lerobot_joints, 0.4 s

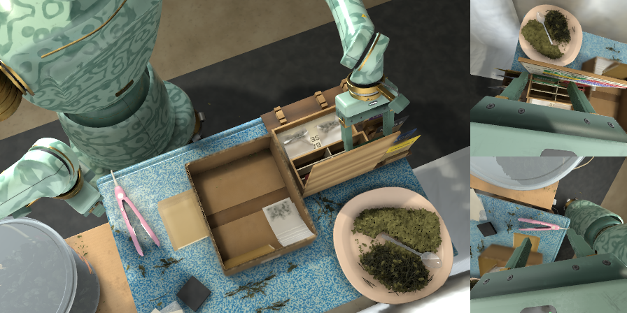R joints 120 64 -78 135 -114 129 -67, 394 -252 214, -6 0 -100, -100 -8 6, 72. L joints 101 42 -66 85 101 -93 43, 715 234 193, 47 -22 -86, -41 -91 1, 79. Torso joints 138. Base. Camera 795 -219 1147, -25 23 -94, 72 69 -2
{"right_j1.pos": 120.4, "right_j2.pos": 64.4, "right_j3.pos": -77.6, "right_j4.pos": 134.6, "right_j5.pos": -114.2, "right_j6.pos": 129.3, "right_j7.pos": -67.5, "right_grip.pos": 66, "left_j1.pos": 100.7, "left_j2.pos": 42.5, "left_j3.pos": -65.6, "left_j4.pos": 84.7, "left_j5.pos": 101.3, "left_j6.pos": -92.6, "left_j7.pos": 42.9, "left_grip.pos": 71, "t1.pos": 138.1, "forward.pos": 0.0, "left.pos": 0.0, "turn_left.pos": 0.0}

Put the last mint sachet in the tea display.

{"right_j1.pos": 120.4, "right_j2.pos": 64.4, "right_j3.pos": -77.6, "right_j4.pos": 134.7, "right_j5.pos": -114.2, "right_j6.pos": 129.4, "right_j7.pos": -67.5, "right_grip.pos": 66, "left_j1.pos": 98.2, "left_j2.pos": 41.6, "left_j3.pos": -66.1, "left_j4.pos": 83.4, "left_j5.pos": 99.0, "left_j6.pos": -90.5, "left_j7.pos": 41.4, "left_grip.pos": 70, "t1.pos": 138.1, "forward.pos": 0.0, "left.pos": -0.1, "turn_left.pos": 0.0}
